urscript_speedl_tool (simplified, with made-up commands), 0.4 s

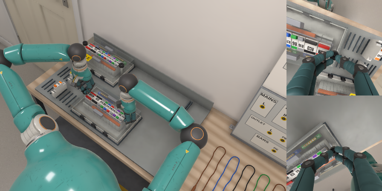R -11 1014 633, 0 100 0, 37 0 -93, 3, tips 0 -11 146, 12 9 146, -12 9 146. L -213 1015 781, 1 100 1, -94 0 35, 3, tips 0 11 145, 12 -10 146, -12 -9 146. Base. Camera 1126, 4 80 60, 100 -6 0

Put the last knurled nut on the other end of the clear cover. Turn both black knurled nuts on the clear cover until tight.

right: speedl(in_tool([-0.003, 0.001, 0.001, -0.01, 0.00, 2.03]), a=5)
right: rq_move(246)
right: set_thumb([0.000, 0.000, 0.000])
right: set_index([0.000, 0.004, 0.003])
right: set_middle([0.000, 0.002, 0.002])
left: speedl(in_tool([0.000, 0.000, 0.001, 0.03, 0.00, 2.04]), a=5)
left: rq_move(245)
left: set_thumb([0.000, 0.000, 0.000])
left: set_index([0.000, 0.000, 0.000])
left: set_middle([0.000, 0.000, 0.000])
set_base([0.000, 0.000, 0.000])
